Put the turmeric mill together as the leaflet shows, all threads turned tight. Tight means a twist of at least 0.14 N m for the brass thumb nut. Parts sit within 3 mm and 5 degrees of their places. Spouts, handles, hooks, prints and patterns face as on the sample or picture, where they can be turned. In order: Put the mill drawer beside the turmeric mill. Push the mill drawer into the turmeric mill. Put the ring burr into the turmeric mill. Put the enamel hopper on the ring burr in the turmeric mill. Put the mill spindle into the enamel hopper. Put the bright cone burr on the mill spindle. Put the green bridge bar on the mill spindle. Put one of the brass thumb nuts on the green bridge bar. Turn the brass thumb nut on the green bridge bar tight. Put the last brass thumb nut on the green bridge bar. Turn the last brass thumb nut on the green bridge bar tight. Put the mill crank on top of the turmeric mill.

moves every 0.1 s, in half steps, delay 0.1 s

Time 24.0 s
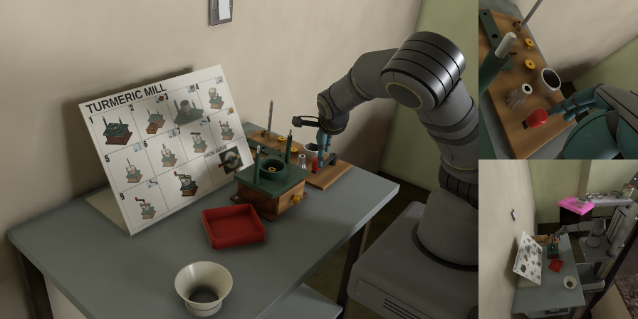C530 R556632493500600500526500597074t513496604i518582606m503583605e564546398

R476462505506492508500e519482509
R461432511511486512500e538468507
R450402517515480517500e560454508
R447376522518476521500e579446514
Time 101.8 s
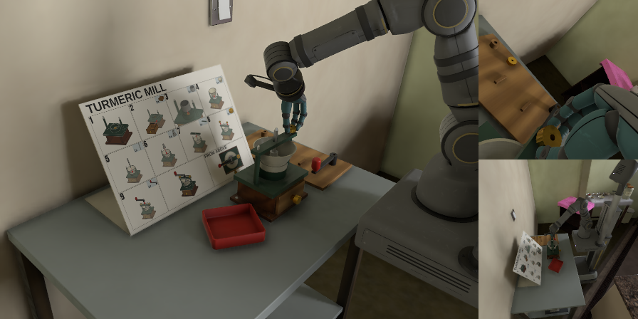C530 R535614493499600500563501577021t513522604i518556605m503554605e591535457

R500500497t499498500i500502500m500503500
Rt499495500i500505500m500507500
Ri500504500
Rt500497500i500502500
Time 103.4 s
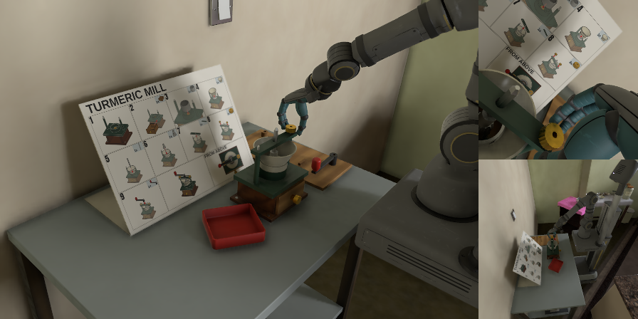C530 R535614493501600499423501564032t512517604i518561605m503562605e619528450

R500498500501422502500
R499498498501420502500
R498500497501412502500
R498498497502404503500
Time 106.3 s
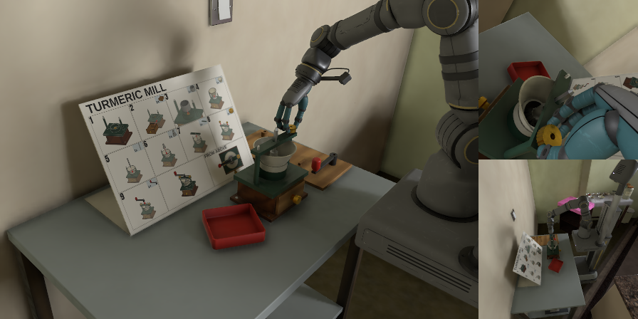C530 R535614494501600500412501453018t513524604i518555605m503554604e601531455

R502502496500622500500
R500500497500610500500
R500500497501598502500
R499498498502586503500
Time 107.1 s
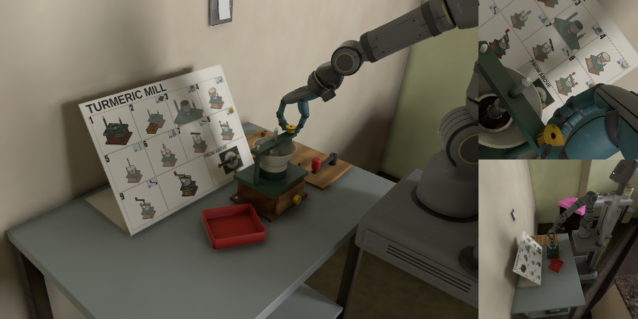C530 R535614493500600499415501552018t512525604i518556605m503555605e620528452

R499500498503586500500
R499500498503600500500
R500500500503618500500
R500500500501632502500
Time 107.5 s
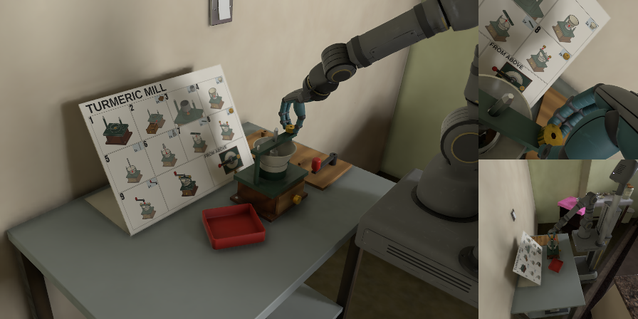C530 R535614493501600499458501591018t512525604i518556605m503554605e614528450

R500500500503642500500
R500500500503644500500
R499500498502644499500t503517495i499489497
R500500497502618499500t502509498i499495499m500498500
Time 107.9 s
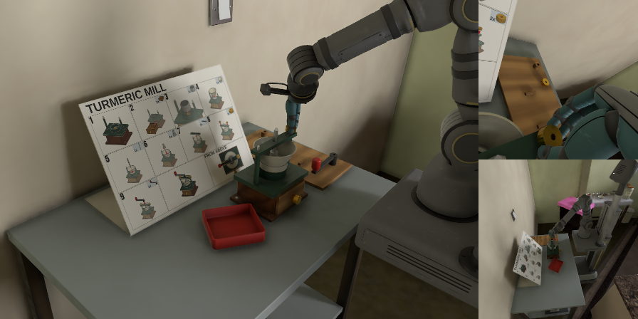C530 R535614494499600500535501594018t512524604i518555605m503554604e598532455

R500500497500578497500t501500500i500501500m500501500
R500500497499540498500t501500500i500501500
Rt501499500i501502500m500502500
R500500497500506500500t501499500i500502500m500502500
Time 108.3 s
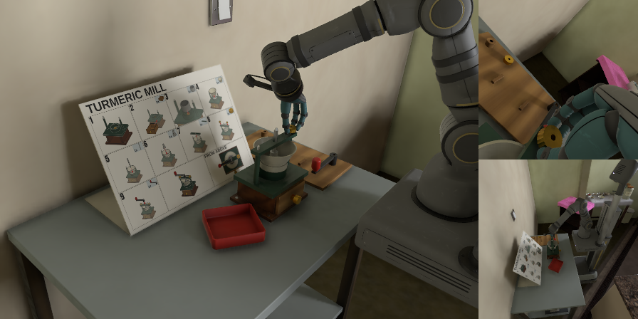C530 R535614494500600500564500577021t511522604i518556605m503555605e591535458

Rt501497500i500503500m500503500
Rt501497500m500503500
Ri500501500
R500500497500490500500t500498500i500501500m500503500
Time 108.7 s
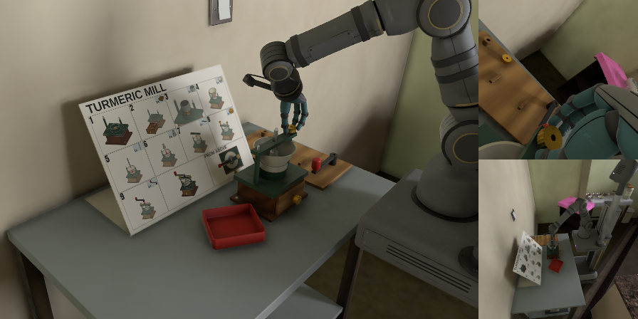C530 R535614494499600500565500576027t512519604i518559605m503558605e591535458

R500500497500450500500i500501500
R500500497500408500500i500502500
R502498496500376500500
R502498496500362500500m501501500
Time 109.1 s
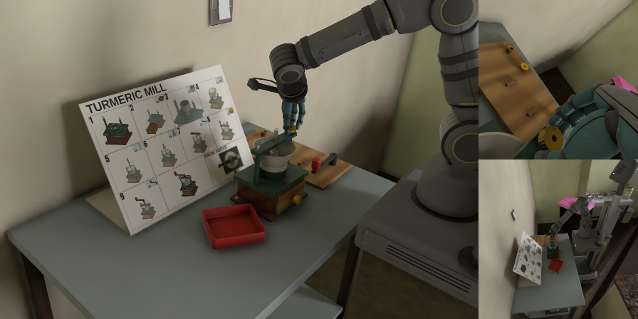C530 R535614494499600499530501595031t512518604i518561605m503561605e599531455

R502498496503358500500
R502500496503360500500
R501500494503376500500
R501500494501392502500t501499500
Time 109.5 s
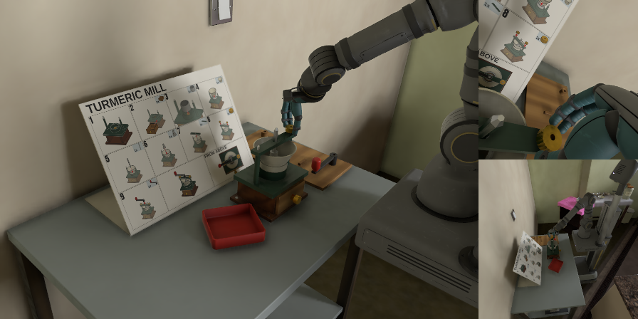C530 R535614494501600499455501589031t512518604i518561605m504562605e614528450

R499498496501404502500
R499496498501414502500
R499496498501420502500
R500498500501424502500
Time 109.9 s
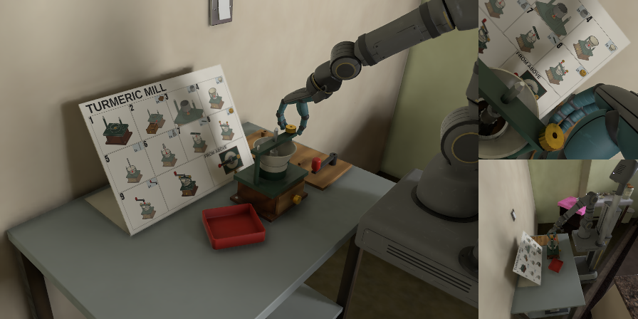C530 R535614493501600499417501556032t513517604i518561605m504562605e619528450

R499498498501424502500e504502536
R499500498501418502500
R500500497501412502500
R499498498501404502500
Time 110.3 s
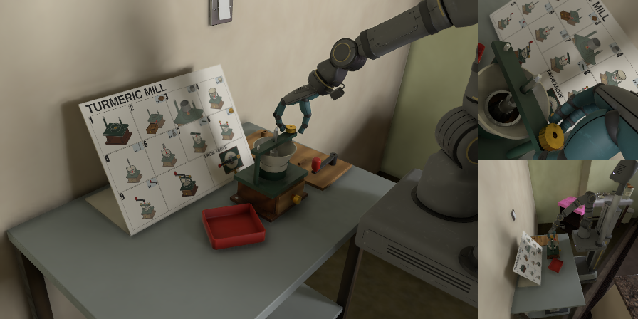C530 R535614493501600499402502521032t513517604i518561605m504562605e620528454

R496494498502390503500
R496494498502374506500
R496494498502362506500
R498496497499356506500
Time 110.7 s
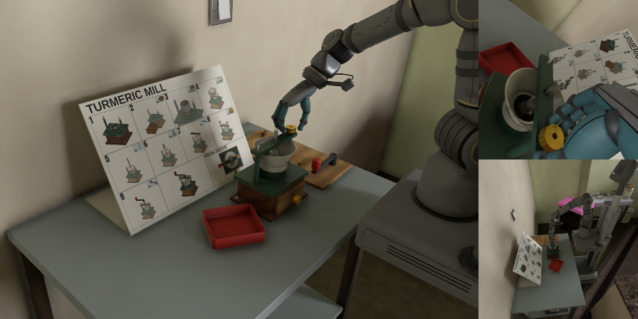C530 R535614494501600501409502460032t513517604i518561605m504562605e606530454

R501500494498354501500
R502502493497360500500
R504502495497396500500
hold
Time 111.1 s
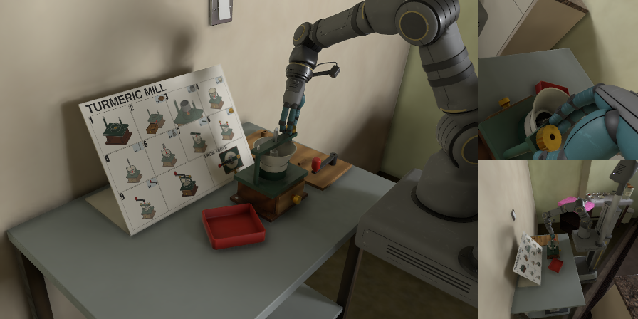C530 R535614494500600501472501404032t513517604i518561605m504562605e582540459

hold
Rt500502500i499499500m500499500
Rt500505500i499496500m500496500
hold
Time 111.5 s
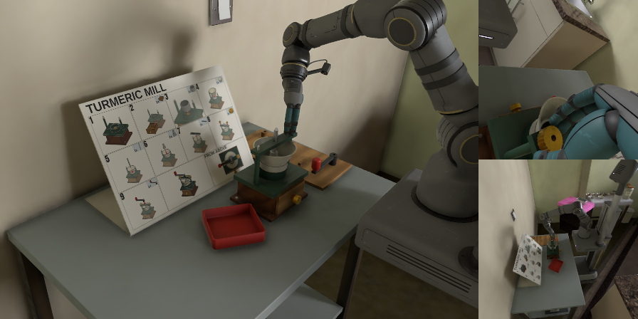C530 R535614493499600500481500402031t513518604i518561605m504561605e581541460

Rt500504500i500496500m500496500
Rt500502500i500499500m499500500
Rt500507498i500496499m500499499
Rt501514496i500493498m500497499
Rt500510498i500495499m500498500
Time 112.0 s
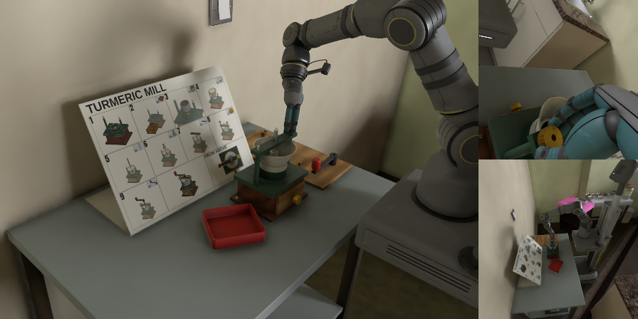C530 R535614494499600500481500402020t513523604i517556604m504557604e581541460

R499498496500504500500t500507498i500497499
R499498496500540500500t500508498i500496499m500499500e513488488
R499500496500584500500t501511497i500494499m500498499
R499498496500618500500t501512497
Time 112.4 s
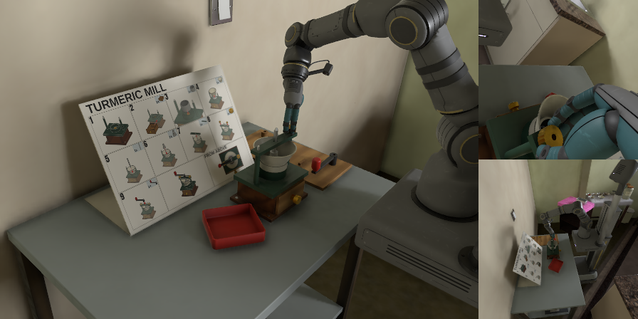C530 R535614494500600500471500404020t513523604i518556604m503556605e582540459

R499498496500636500500t501514496i499492498m500497499
R500498497498642501500t501516495i499491497m500497499
R500500497498642501500
R502502496497630500500t501519494i499489497m500494499
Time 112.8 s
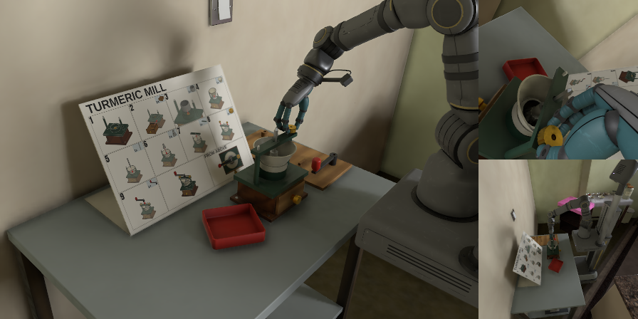C530 R535614493500600501409501459019t513524604i518555605m503556604e603530454

R500502497500614500500
R500500497500602500500t502517494i500488496
R499500498501592502500i500487496m501493498
R499498498502584503500
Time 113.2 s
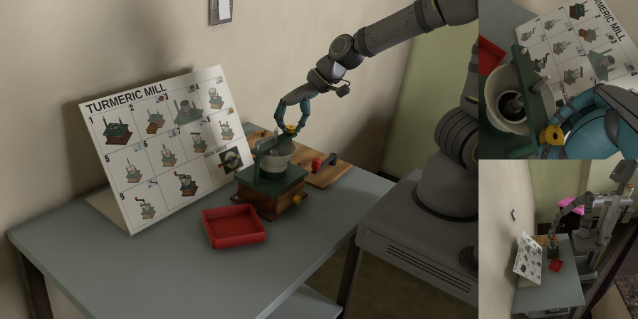C530 R535614493501600499402502519018t513525604i518556605m503556605e619528455

R499498498502580503500
R500500497501578502500
R500500497500580500500
R500500497500584500500
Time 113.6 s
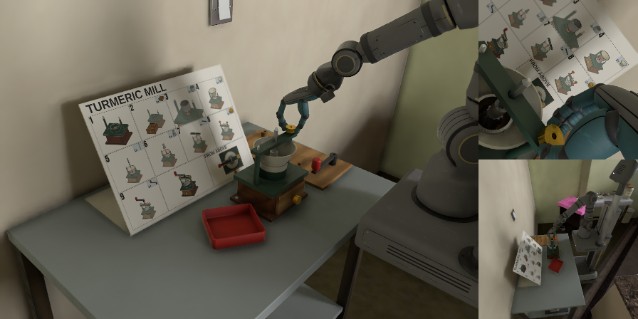C530 R535614493500600499416501554018t513525604i519556605m504556605e620528452

R500500500501588502500
R500500500503602500500
R500500500503620500500
R500500500502636499500
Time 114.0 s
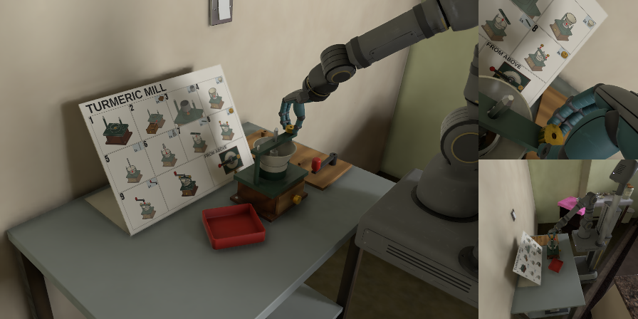C530 R535614493500600499462501592018t513525604i519556605m504555605e613528450

R502500499501642502500
R502500499501644502500
R503500498502640499500t502516495i498490497m500495498
R502500496500610497500t501507498i499496499m500498499
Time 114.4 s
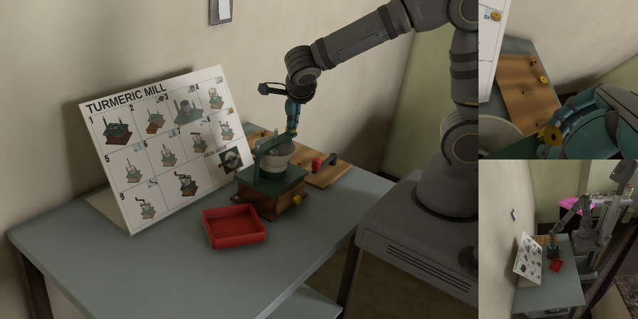C530 R535614493499600500539501592018t513524604i518555605m504554605e597532455

R502500496500568497500t500501500i500501500m500501500
R502500496500532500500t500499500i501501500m500502500
R502500496t500499500i501502500m500502500
Rt500499500i500502500m500503500
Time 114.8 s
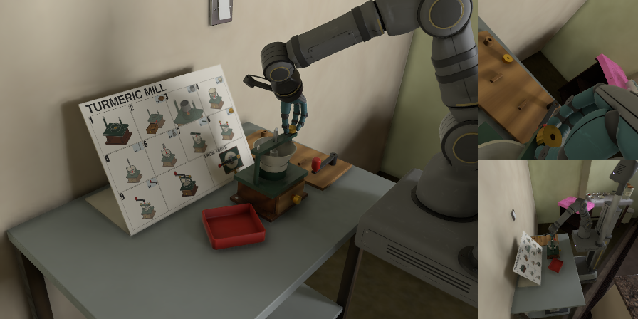C530 R535614493500600500564500576022t514521604i519556605m504556605e591535457

Rt499497500i500504500m500504500
Ri500503500
Ri500501500
R500500497500484500500t500498500i500501500m500502500
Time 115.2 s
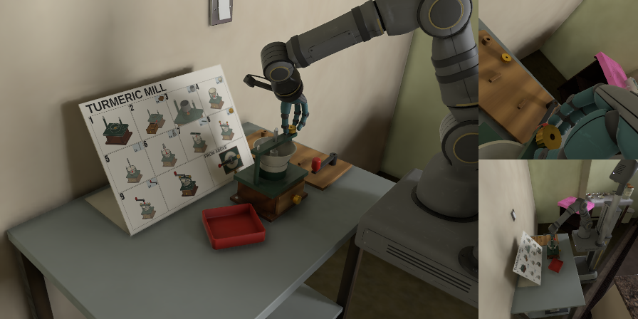C530 R535614493499600500565501576028t513519604i519560605m503560605e591535457

R500500497500442500500i499501500
R500498497500400500500t500499500
R500498497503372500500i499501500
R500498497503360500500
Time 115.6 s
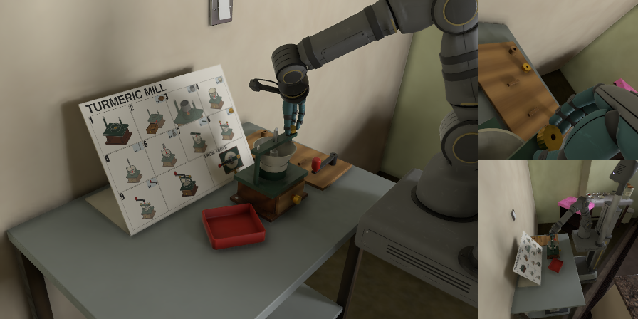C530 R535614494499600499526501596031t513518604i518561605m503561605e600531454

R502500496503358500500
R501500494502362499500
R501500494500378500500
R499498496501394502500
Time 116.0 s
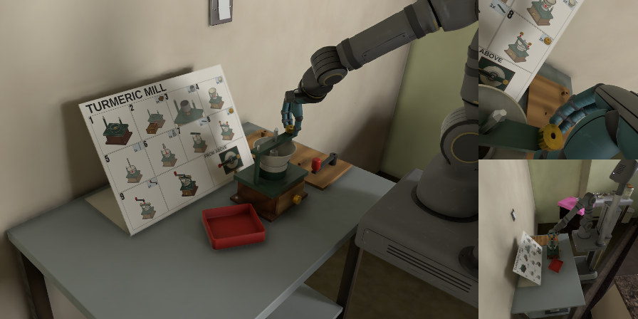C530 R535614493501600499452501588031t513518604i518561605m503561605e615528450

R500498497501408502500
R499498498502416503500
R500498500502422503500
R498498501501424502500
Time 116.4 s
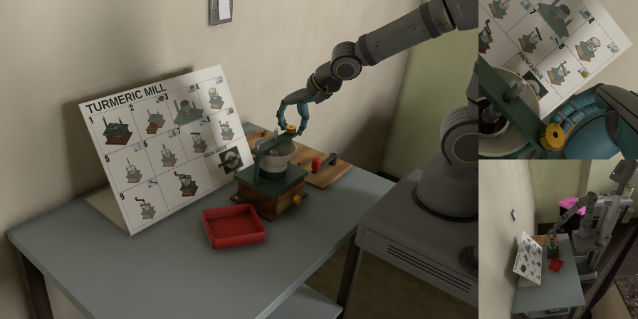C530 R535614493500600499419501558031t513518604i518561605m503561605e619528450

R499498498503424500500e502502536
R499498498503416500500
R500498497501410502500
R499496498500402503500
